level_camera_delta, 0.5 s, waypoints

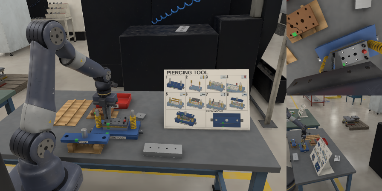R -205 571 971, 1 100 0, 98 0 -21, 8. Base. Camera 650, -2 43 90, 100 4 0

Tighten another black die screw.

R499501498500558501511 B500500500
